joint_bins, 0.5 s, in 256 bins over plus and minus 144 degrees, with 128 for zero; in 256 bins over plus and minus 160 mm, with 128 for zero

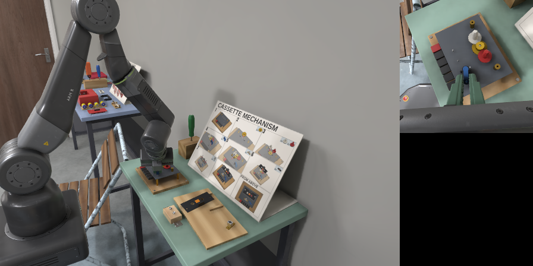R joints -3 38 106 55 37 66, 453 92 72, 17 50 -85, 95 -32 0, 10. Torso joints 483. Camera 165 -759 607, 44 81 -40, 88 -47 2

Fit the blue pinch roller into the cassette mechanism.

128 129 128 129 128 127 57 128
